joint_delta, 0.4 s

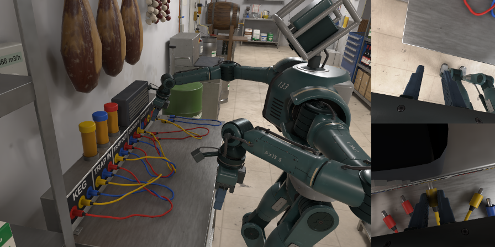R joints 84 34 -94 59 81 -64 27, 663 -279 65, 34 1 -94, 0 -100 -1, 16. L joints 97 103 -93 138 87 -87 36, 286 379 142, 14 0 -99, 1 -100 0, 32. Torso joints 439. Base. Camera 273 1003 647, 16 -90 -42, -98 -19 3

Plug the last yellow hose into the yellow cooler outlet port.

R497485504470505502483484 L499498499498500500500500 B500500500
